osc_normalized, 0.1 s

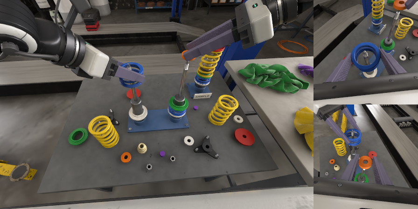R 480 -121 1093, 30 73 -62, 93 -38 0, 41. L 477 60 1029, 50 -50 -71, -71 -71 0, 82. Base. Head -3 52. Camera 145 -5 1281, 61 -4 -79, -6 -100 0

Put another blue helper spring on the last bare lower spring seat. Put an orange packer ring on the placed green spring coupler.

[0.000, 0.000, 0.000, 0.000, 0.000, 0.000, 0.50, -0.003, 0.000, -0.138, 0.000, 0.000, 0.000, -0.14, 0.000, 0.000, 0.000, 0.000, 0.000]
